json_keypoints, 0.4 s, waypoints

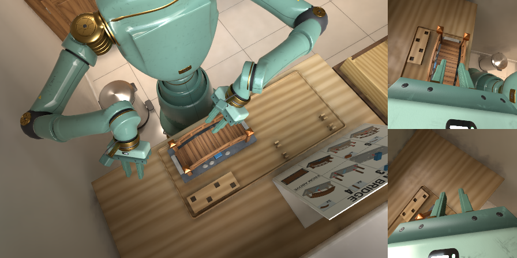R 498 -320 206, 45 -33 -83, -60 -80 -1, 30. L 473 -35 206, 5 -63 -77, -100 -6 -1, 30. Base. Camera 715 -136 923, -34 6 -94, 45 89 -11
{"right": {"points": [443.5, -280.5, 305.1, 512.6, -299.7, 205.8, 483.1, -339.5, 205.3]}, "left": {"points": [467.8, 40.7, 299.0, 448.4, -36.6, 205.9, 498.0, -33.5, 206.3]}, "base": [0.0, 0.0, 0.000]}

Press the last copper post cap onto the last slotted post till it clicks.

{"right": {"points": [443.4, -280.5, 305.1, 512.6, -299.7, 205.8, 483.0, -339.5, 205.3]}, "left": {"points": [464.4, 105.4, 309.9, 434.8, 27.7, 216.5, 505.0, 32.0, 217.1]}}
